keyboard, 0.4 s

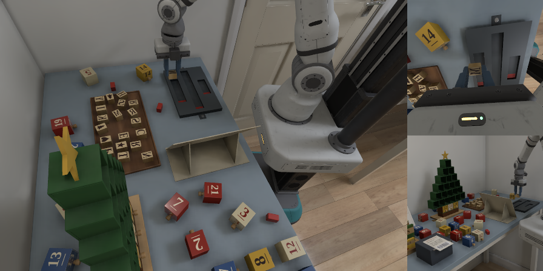R -54 528 684, 0 100 0, 96 0 29, 29. Base. Camera 601, 9 79 60, 99 -11 0

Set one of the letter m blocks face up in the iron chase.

> d7 f4 w10 q1 x29
